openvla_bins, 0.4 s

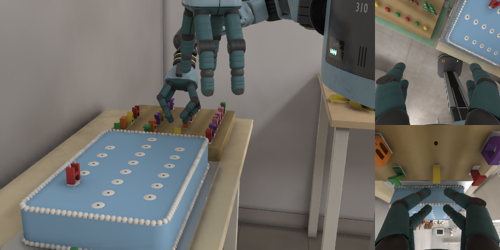R -27 -23 1196, -13 95 -29, 98 7 -19, 22, tips 18 -19 131, 19 19 131, -19 19 131, -19 -19 131. L 29 -68 619, -1 95 31, -20 -31 93, 112, tips 19 66 131, 19 -66 131, -19 -66 131, -19 66 131. Base. Camera 1314, 1 -95 -31

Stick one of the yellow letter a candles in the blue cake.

127 146 135 128 128 128 30 128 133 128 128 125 129 128 124 128 128 132 128 128 128 128 128 128 128 255 128 128 128 128 128 128 128 128 128 128 128 128 128 128 128
